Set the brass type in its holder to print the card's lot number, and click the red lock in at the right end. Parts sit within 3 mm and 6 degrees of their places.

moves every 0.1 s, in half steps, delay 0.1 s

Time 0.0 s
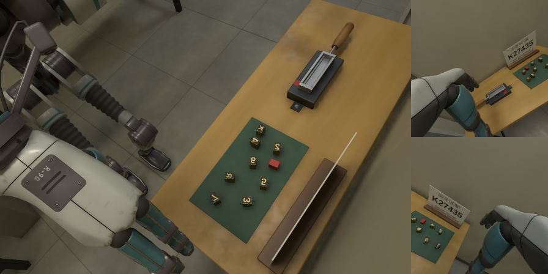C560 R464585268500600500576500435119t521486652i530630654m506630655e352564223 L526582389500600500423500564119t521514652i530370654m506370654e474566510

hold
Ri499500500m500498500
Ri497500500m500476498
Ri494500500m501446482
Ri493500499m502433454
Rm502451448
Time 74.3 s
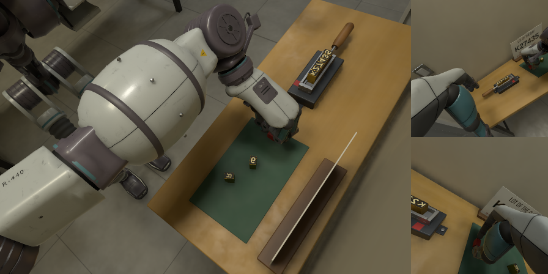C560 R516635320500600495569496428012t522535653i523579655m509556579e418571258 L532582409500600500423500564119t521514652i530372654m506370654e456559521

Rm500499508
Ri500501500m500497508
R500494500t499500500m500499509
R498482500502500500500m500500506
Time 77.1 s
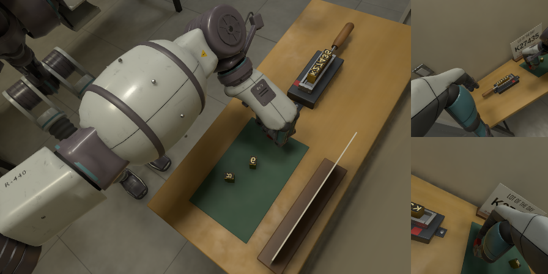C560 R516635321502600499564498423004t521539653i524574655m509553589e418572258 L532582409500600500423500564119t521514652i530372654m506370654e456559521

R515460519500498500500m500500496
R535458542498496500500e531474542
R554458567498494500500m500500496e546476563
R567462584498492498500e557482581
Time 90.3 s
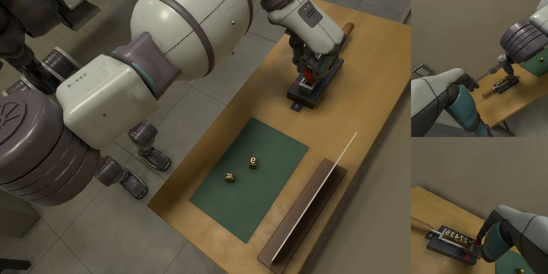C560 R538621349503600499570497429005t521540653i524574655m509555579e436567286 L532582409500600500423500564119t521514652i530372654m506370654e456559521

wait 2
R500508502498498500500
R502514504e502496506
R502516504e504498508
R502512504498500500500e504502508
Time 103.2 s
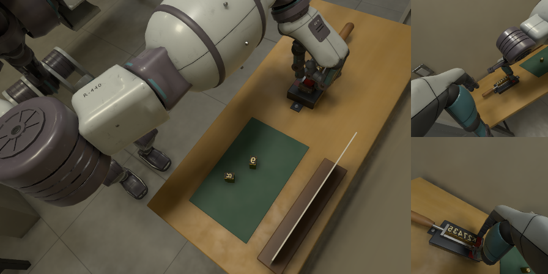C560 R539628348492599507570510429014t521534653i523582655m509554593e437572287 L532582409500600500423500564119t521514652i530372654m506370654e456559521

hold
hold
R500500500500498500500
Rt500503500i500496500
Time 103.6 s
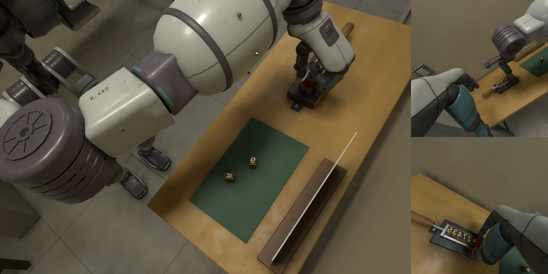C560 R540628348485598512569519430014t521534653i523582655m509554593e438574288 L532582409500600500423500564119t521514652i530372654m506370654e456559521

R500502498500500500500t500504500i500495500
Rt500504500i500494500
Rt500504500i500499500
Rt500503500
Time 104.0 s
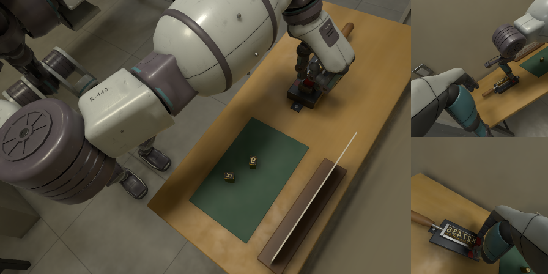C560 R540628348485598512569519431009t521537653i523578655m509554593e438574288 L532582409500600500423500564119t521514652i530372654m506370654e456559521

Rt500503500
Rt500504500
Rt500499500i500497499
Rt500504499i501492498m500500498
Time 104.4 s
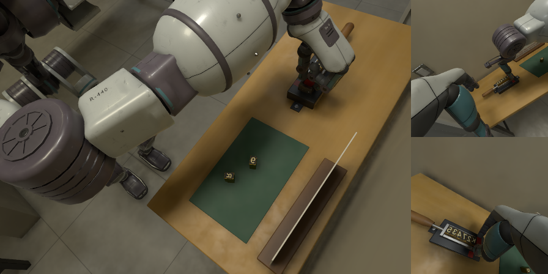C560 R540628348485598512569519431006t521540653i523579655m509554593e438574288 L532582409500600500423500564119t521514652i530372654m506370654e456559521

Rm500500496
Rt501505499
Rt501506498m500500496
Rt501507498i501493498m500500496
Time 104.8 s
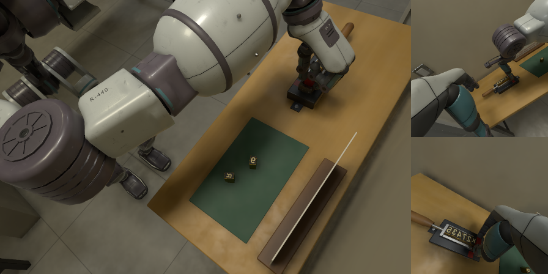C560 R540628348485598512569519430005t521540653i524577655m509554590e438574288 L532582409500600500423500564119t521514652i530372654m506370654e456559521

Rt501508498i501492498m500500496
Rt501508498i502491498m500500496
Rt501509497i502490497m500500497
Rt501510497i502489497m500500497
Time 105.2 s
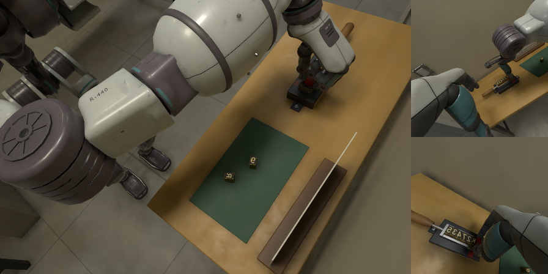C560 R540628348485598512569519431005t521541653i524577655m509554585e438574288 L532582409500600500423500564119t521514652i530372654m506370654e456559521

R500498502t501511497i501488496m500501497
R500492500e502488504
R502486500t502513496i502487496m500501497
R504482498
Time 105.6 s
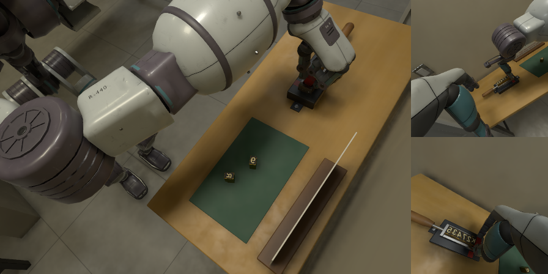C560 R540627348485598512569519430005t521541653i524576654m509555581e438573288 L532582409500600500423500564119t521514652i530372654m506370654e456559521

R500478500498500496500
R494472502491500489500
R490468507485500483500
R488470507483500481500
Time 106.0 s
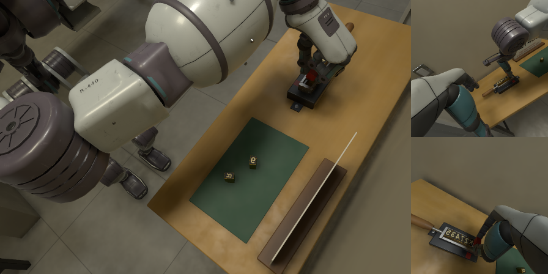C560 R540623348488599510570515430005t522541653i524576654m509556580e437570288 L532582409500600500423500564119t521514652i530372654m506370654e456559521

R490478507485500481500
R492488504487500483500e494474496
R496494502489500487500
hold
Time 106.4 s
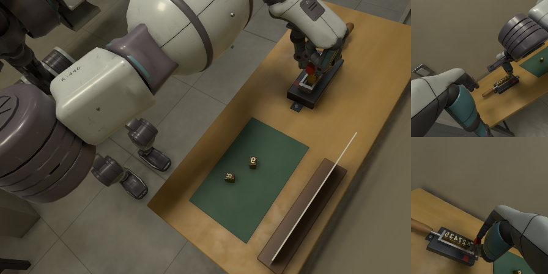C560 R538617349504600497571496429005t522541653i524576654m509556580e436564287 L532582409500600500423500564119t521514652i530372654m506370654e456559521

R500500502
hold
hold
hold
R498524500500504500500
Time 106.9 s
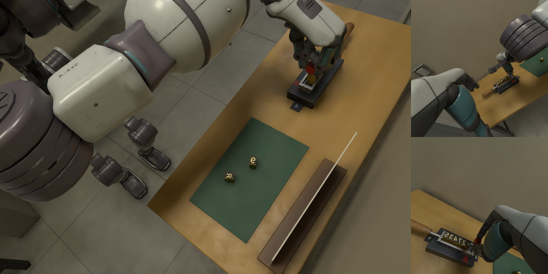C560 R538617349505600496571494430005t522541653i524576654m509556580e436563287 L532582409500600500423500564119t521514652i530372654m506370654e456559521

R496544502500508498500
R498542504
R500520504
R500510502
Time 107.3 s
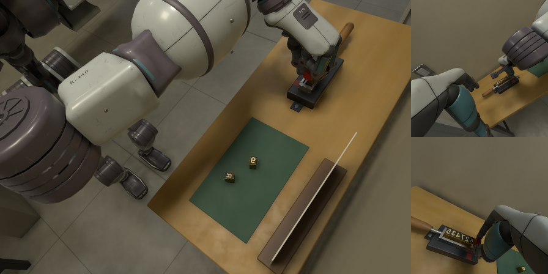C560 R538624349506600496568493427005t522541653i524576654m509556580e437567287 L532582409500600500423500564119t521514652i530372654m506370654e456559521

R498510500
R502510500
R504508498
R504508498
